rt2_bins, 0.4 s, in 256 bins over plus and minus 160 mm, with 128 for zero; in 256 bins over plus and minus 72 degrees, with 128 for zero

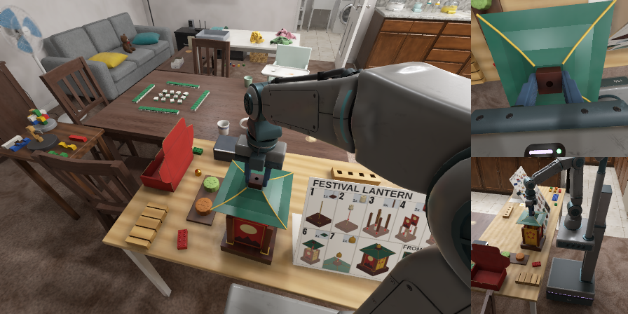R 363 195 301, -3 1 -100, -6 -100 -1, 36. Base. Camera 4 169 725, 70 16 -69, 23 -97 0

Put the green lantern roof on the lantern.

0 128 128 97 128 128 128 196 128 128 128
